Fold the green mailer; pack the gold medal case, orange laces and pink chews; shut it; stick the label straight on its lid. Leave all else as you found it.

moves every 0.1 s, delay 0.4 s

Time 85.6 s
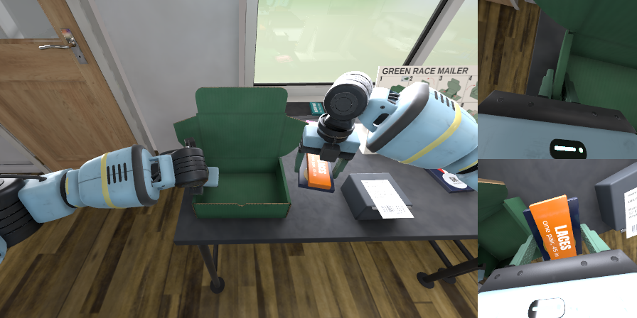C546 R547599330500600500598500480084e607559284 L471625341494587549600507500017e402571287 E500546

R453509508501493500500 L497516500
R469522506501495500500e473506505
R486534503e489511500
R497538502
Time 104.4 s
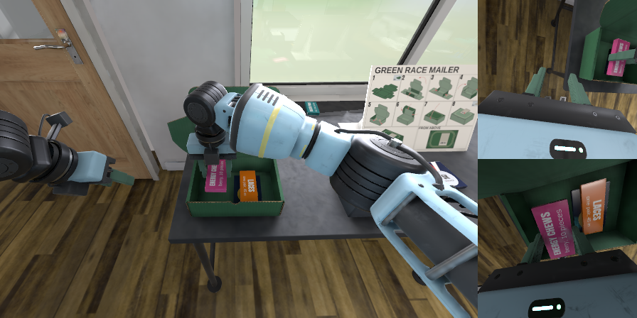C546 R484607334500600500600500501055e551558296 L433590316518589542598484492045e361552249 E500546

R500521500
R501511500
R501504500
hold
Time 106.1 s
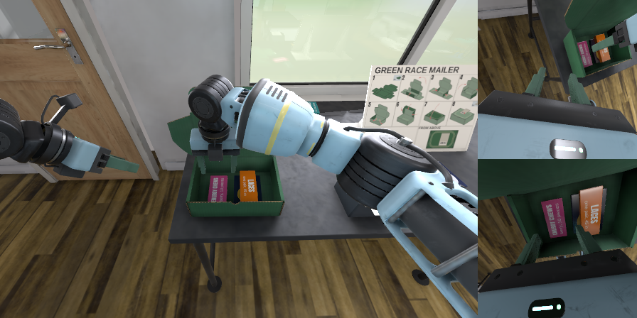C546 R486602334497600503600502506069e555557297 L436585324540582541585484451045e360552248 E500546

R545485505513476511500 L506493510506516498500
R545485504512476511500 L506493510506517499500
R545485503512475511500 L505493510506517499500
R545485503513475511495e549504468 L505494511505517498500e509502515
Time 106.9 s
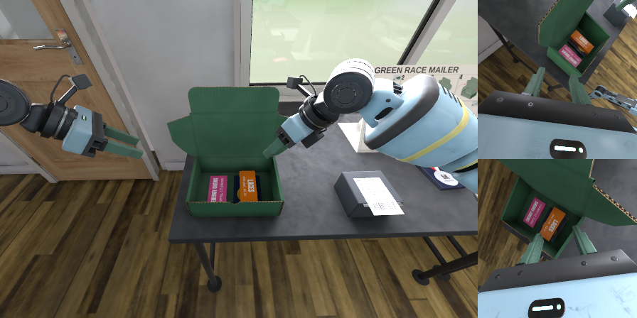C546 R525584338455586523565514574054e606560284 L441579333563572528547493412048e364555255 E500546

R525494530509483507500 L507502533503507499500
R508503545505490504500 L506505533501503500500
R498505533 L503504522
R498502512
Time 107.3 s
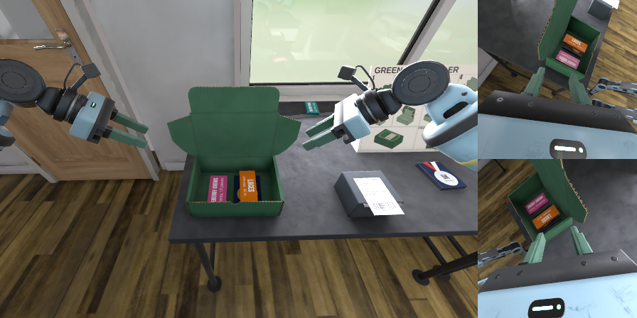C546 R544578340434573519533505594050e622562271 L444577341571569517525498403048e370557264 E500546

hold
R499500499
hold
hold
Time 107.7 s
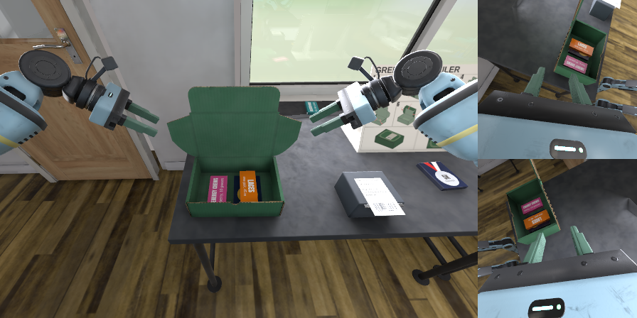C546 R548578353428568515520500598050e615563276 L447578352571568515520500402048e379558274 E500546

R499501501 L499501501
hold
R500500501
R500500501
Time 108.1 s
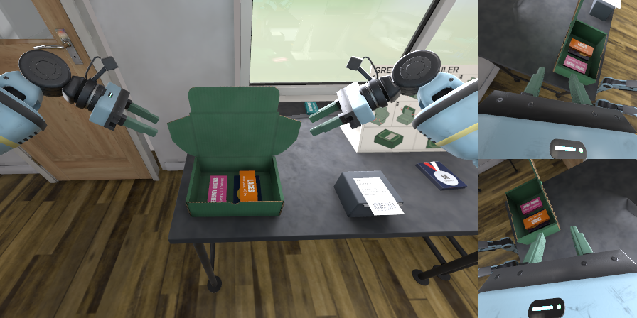C546 R548578353429568515521500598050e615563277 L446578352571569515521500402048e379558274 E500546

hold
hold
R490510503500500500497 L510510504
R479521505500500500492 L520521508500500500494e510507507
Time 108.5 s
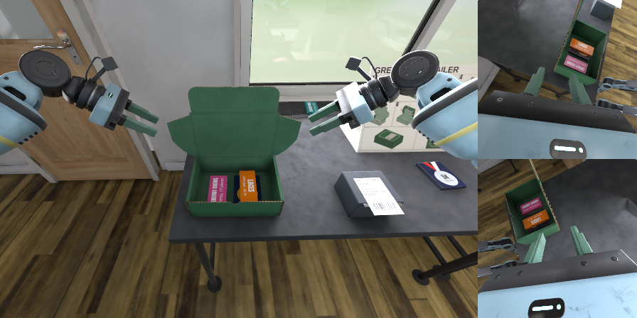C546 R548578354429568515521500598050e615563277 L446578352571569515521500402048e379559274 E500546

R474527506 L526527509e513509509
R476523505500500500490 L524523507500500499485e512509508
R485514500 L515514500
R494506495500500500490 L505505496500499500491
R499499492 L501499494
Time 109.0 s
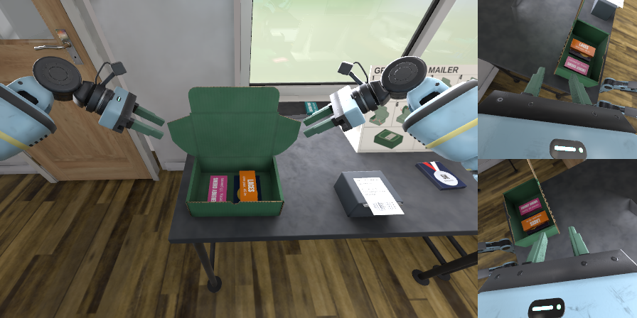C546 R543582355429568515521500598042e612565279 L450582354571569515521500402046e381560276 E500546

R500499493 L501500494
R500500496 L500500497
hold
hold
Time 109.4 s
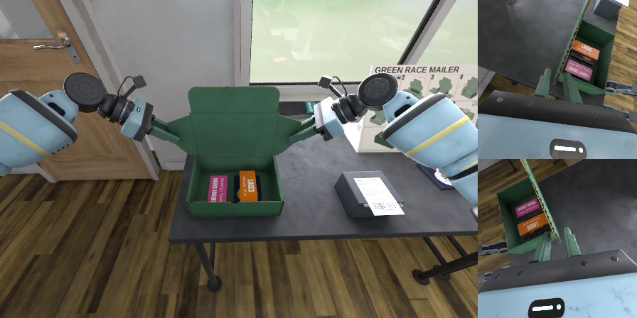C546 R537589355429568515521500598022e609569279 L457589355572568515521500402022e384563278 E500546

R500500500500500500478 L500500500500501500478
hold
hold
hold
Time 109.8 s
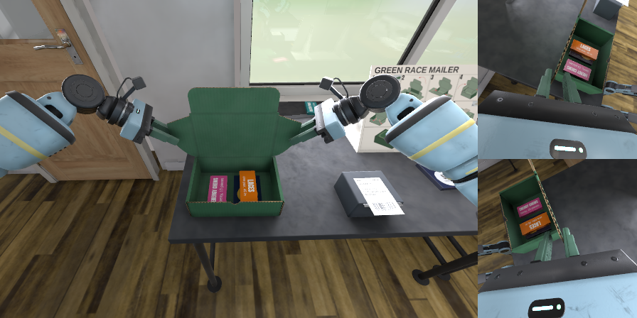C546 R536588353428568515521500598022e610569278 L457589353571568515521500402022e383563277 E500546

hold
hold
hold
R501500500
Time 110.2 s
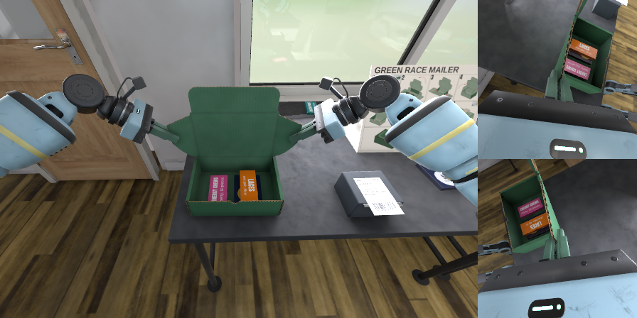C546 R536588353428568515520500598003e610569278 L457589353572568515520500402002e383563277 E500546

R502500499e504496499 L500499499
hold
L499499499500499500500
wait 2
R501499497500510499500 L500499497500490500500
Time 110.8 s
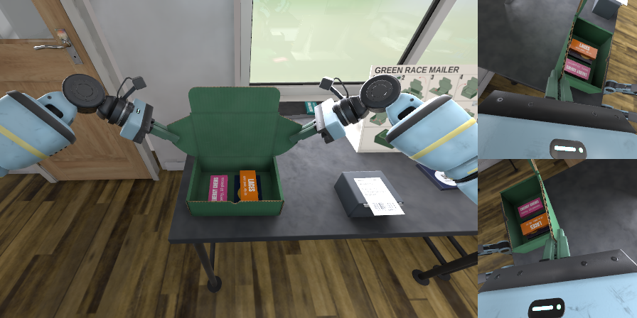C546 R537588353428568515520500598002e611568278 L458589353572568515520500402002e383563277 E500546

R500499494500520499500 L501499494500480501500
R498499491500524499500 L502499491500476501500
R497500491500524499500 L503499491500476501500
R497500493500524499500 L504500492500476500500
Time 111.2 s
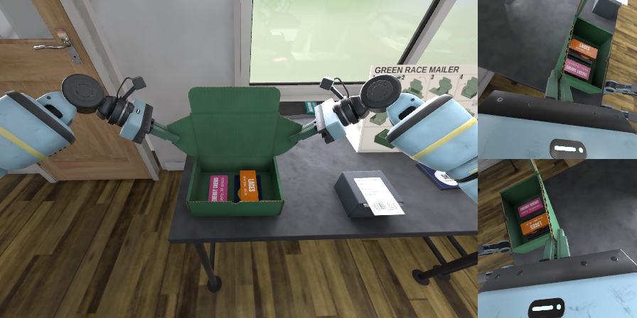C546 R537588353428568515521500598002e611568278 L458589353571568516522500402002e383563277 E500546

R496500493500524499500 L504499493500476500500
R495500493500524499500 L505499494499476500500
R495500493500524499500 L505499494499476500500
R494500494500524500500 L506500495500476500500e508501508
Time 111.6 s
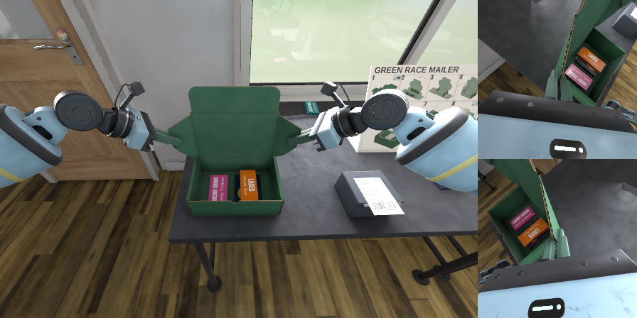C546 R535588349438568539553500585002e618568272 L459589349562568539553500416002e376562270 E500546

R493500496500524500500 L507500496500476500500
R492500496500524500500 L507499496500475500500
R492500497500524499500 L507500497499475500500
R492499497500524500500 L507499498500476499500
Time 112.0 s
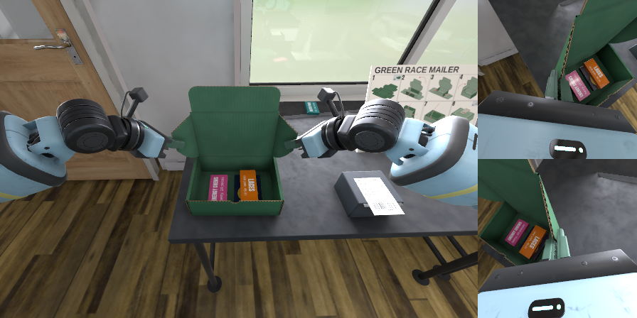C546 R533588346452568556576500565002e619569271 L461588346547568556576500435002e375561269 E500546

R492499498500523500500 L508500498500476499500
R492500498500524499500e467503519 L508500498500476500500
R493501498501523499500e468502517 L508501498501478500500
R496504495507515500500e483507506 L504504495507485499500
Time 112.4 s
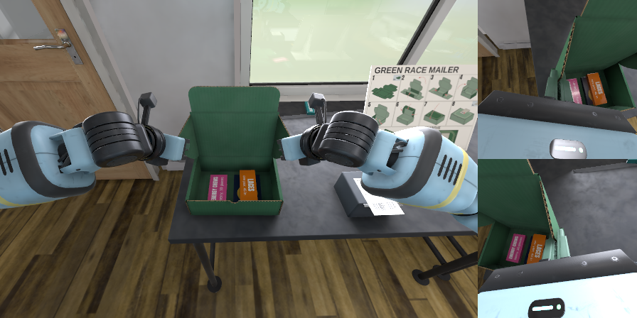C546 R529588344477568570595500531003e611573277 L465589344522568570595500470003e382564275 E500546

R499507490514505500500e501512495 L500507490514494500500e501510497
R502509488517501499500 L499509488517498500500e493512492
R502509488518501499500 L498509488518499501500
R502511490518501499500 L498511490518499501500
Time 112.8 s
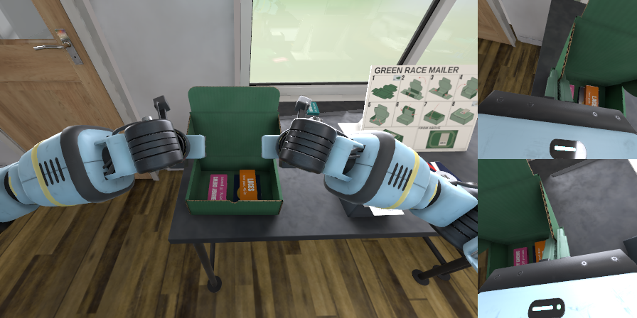C546 R526588344499568574600500501003e597575284 L469589344501568574600500498003e395567284 E500546

R502512490518501499500 L498512490517499501500
R502513490518501499500 L498512490517498500500
R502514490518501499500 L498512491517498500500
R502515492517501499500e502515488 L498513492517499501500e502516492
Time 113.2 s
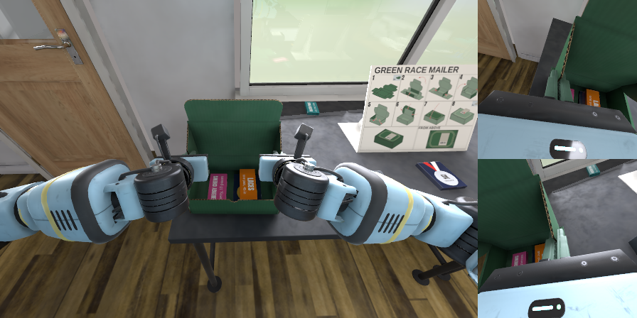C546 R525591340502549587600501497002e599580281 L469591340498549587600499503002e394572282 E500546

R502514493516501499500e500513490 L498513493516499501500e503514493
R502510495511501500500e499509493 L498509496510499501500
L498504498
L498501500500498500500
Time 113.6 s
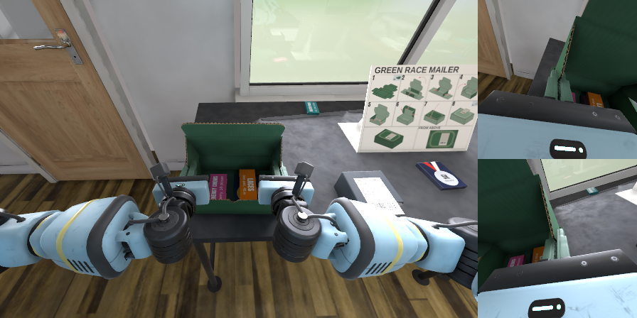C546 R525596335501521598600502498002e601587275 L469597335498521598600498502002e393580277 E500546

L498501500
hold
L498500500499499500519
hold
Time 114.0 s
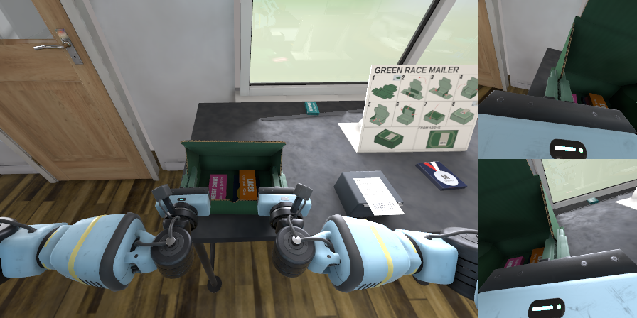C546 R525599334501509600600503499002e601591273 L469600333499508600600498501002e394584275 E500546

hold
hold
L501501498
L500500489500500500500
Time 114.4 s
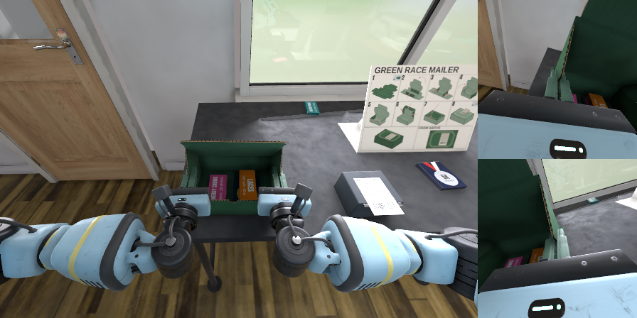C546 R525599334501509600600503499002e601591273 L469600333499509600600498502002e394584275 E500546

L500498479
L500498474
L496497476499501501507e494500495
L475496490496503504500e471482488
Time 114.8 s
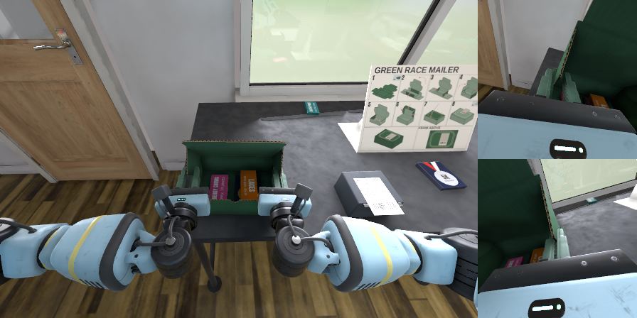C546 R526600334502509600600502497002e601591272 L469600333497509600600498503021e394584275 E500546

L454493507492504508507e450463479
L454488522485505511500e452456479
L467483530480506514506e468458487
L480481534478507515500
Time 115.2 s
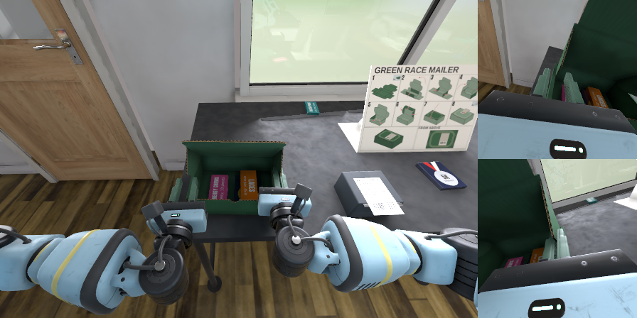C546 R526600334502509600600502497002e601591272 L467598323499510599600499501028e392586273 E500546

L486480535478507515505
L490478531478508515500
L495476522477510515504
L501473510477513515500
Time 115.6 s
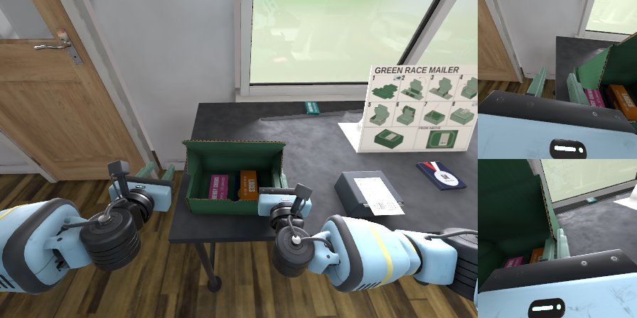C546 R526600334502509600600502497002e601591272 L450593333502533594598516492041e375570265 E500546

L506472499479516515504
L509471493480518515500
L510471490479519514504e515468514
L511471489479519514500e518469515
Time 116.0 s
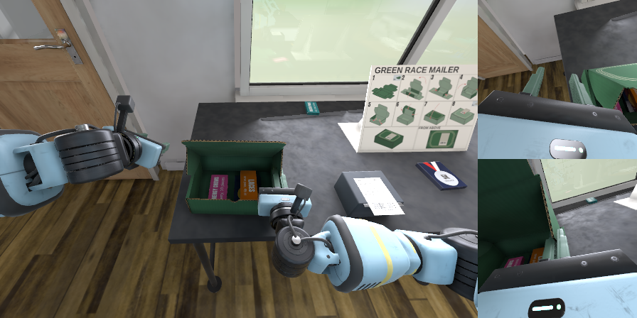C546 R526600334502509600600502497002e601591272 L446584344503558581592531475050e374553270 E500546

L513472490480519513504e524471518
L517478492480520512500
L522481495480522510500
L528488497481523507500
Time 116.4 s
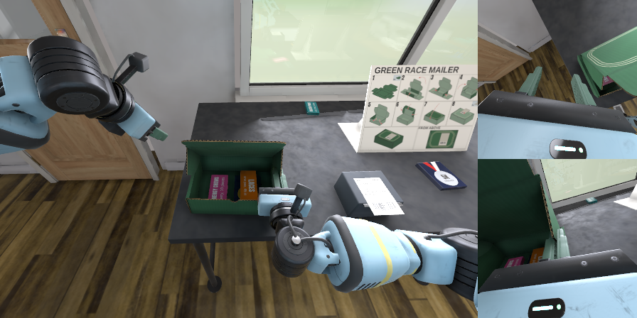C546 R526600334502509600600502497002e601591272 L450570342505583556571537439058e379540275 E500546

L533492499482523505505
L536494499482523504500
L538496498482523504500e551492519
L544504499484520503500e555493516
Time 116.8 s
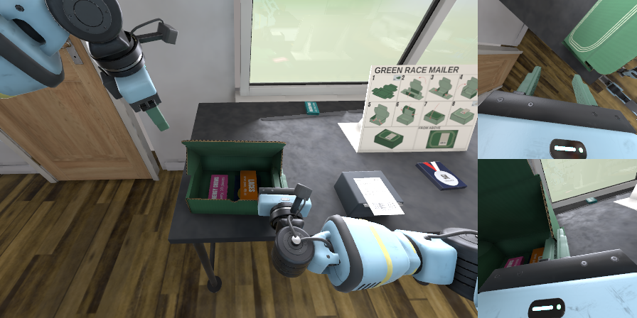C546 R526600334502509600600502497002e601591272 L458561339503596529542525413062e391529284 E500546

L551515500489514502500e556501514
L541524497494508501500e539508510
L519525491
L502524487
